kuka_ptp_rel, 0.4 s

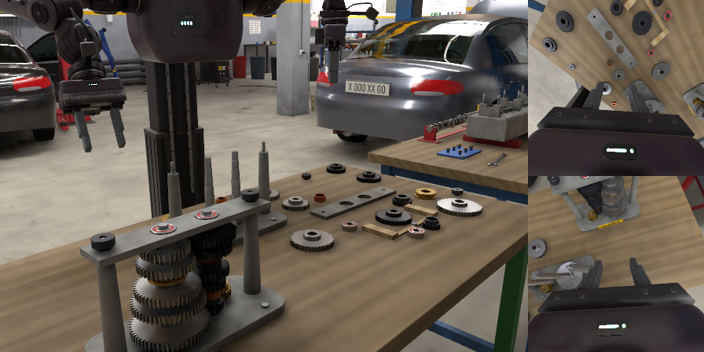R joints 78 94 -92 129 -47 -25 -65, 456 -353 244, 57 0 -82, 0 -100 0, 50. L joints 135 43 -131 118 -69 24 31, 427 206 328, -1 1 -100, 80 -60 -1, 46. Torso joints 819. Base. Camera 1357 -560 439, -82 50 -29, 52 85 -1

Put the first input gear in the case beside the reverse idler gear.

R: PTP_REL {A1 -0.11, A2 -0.04, A3 -0.12, A4 -0.07, A5 0.24, A6 -0.08, A7 -0.13}
L: PTP_REL {A1 -0.11, A2 0.29, A3 -0.31, A4 -0.07, A5 0.39, A6 -0.25, A7 -42.51}
SET_torso({t1 1.0})
